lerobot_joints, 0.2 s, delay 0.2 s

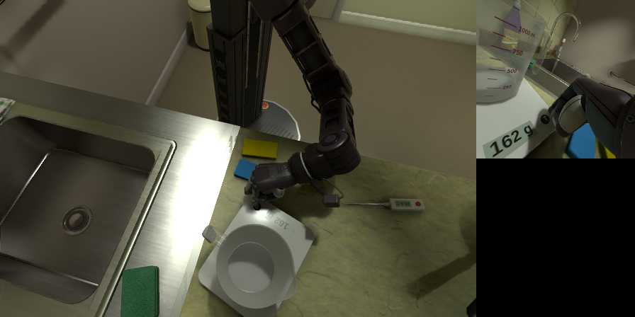R joints 47 -6 57 99 87 81 -108, 335 -511 42, -5 -42 -91, -78 -55 30, 0, tips 18 37 68, 15 39 104, 5 36 62, -9 34 56, -19 32 50. Torso joints 675. Camera 400 -649 577, -27 33 -90, 78 63 0
{"j1.pos": 46.7, "j2.pos": -6.1, "j3.pos": 57.0, "j4.pos": 99.2, "j5.pos": 87.3, "j6.pos": 81.1, "j7.pos": -108.2, "grip.pos": 0, "thumb_x.pos": 17.8, "thumb_y.pos": 37.0, "thumb_z.pos": 67.7, "index_x.pos": 14.6, "index_y.pos": 39.2, "index_z.pos": 104.3, "middle_x.pos": 4.8, "middle_y.pos": 36.2, "middle_z.pos": 62.2, "ring_x.pos": -8.7, "ring_y.pos": 33.9, "ring_z.pos": 55.7, "little_x.pos": -18.8, "little_y.pos": 32.2, "little_z.pos": 50.2, "t1.pos": 675.4}

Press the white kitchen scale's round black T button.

{"j1.pos": 53.4, "j2.pos": -10.4, "j3.pos": 54.9, "j4.pos": 110.5, "j5.pos": 80.6, "j6.pos": 80.8, "j7.pos": -119.9, "grip.pos": 0, "thumb_x.pos": 17.9, "thumb_y.pos": 37.6, "thumb_z.pos": 67.4, "index_x.pos": 14.6, "index_y.pos": 41.2, "index_z.pos": 105.3, "middle_x.pos": 4.8, "middle_y.pos": 36.3, "middle_z.pos": 62.9, "ring_x.pos": -8.6, "ring_y.pos": 33.6, "ring_z.pos": 55.7, "little_x.pos": -18.5, "little_y.pos": 32.3, "little_z.pos": 50.4, "t1.pos": 676.2}
